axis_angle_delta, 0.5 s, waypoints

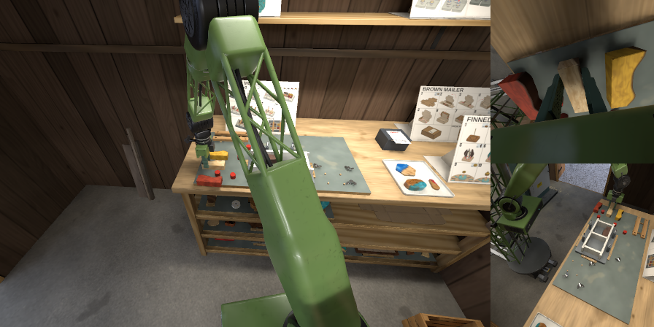R 761 251 877, 0 0 -100, 97 -23 0, 31. Base. Camera 23 182 1534, 73 -11 -67, -15 -99 0

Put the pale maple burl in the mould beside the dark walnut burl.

position: -2.3 -9.0 8.5; rotation: -0.15 -0.99 0.00 0.1; gripper: 0.1
base: 0.0 0.0 0.0
